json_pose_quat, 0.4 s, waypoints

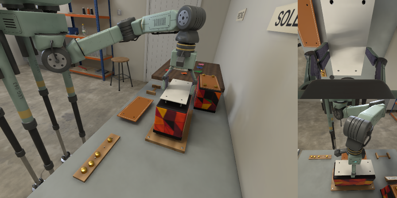R 778 35 974, 0 0 -100, 100 -7 0, 93. Base. Camera 804 -490 1209, -23 84 -49, 95 30 6
{"arm": {"position": [0.778, 0.035, 0.974], "rotation": [0.002, -0.730, -0.684, 0.001], "gripper": 0.093}, "base": [0.000, 0.000, 0.000]}

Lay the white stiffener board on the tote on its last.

{"arm": {"position": [0.778, 0.035, 0.968], "rotation": [0.000, -0.730, -0.684, -0.001], "gripper": 0.088}}
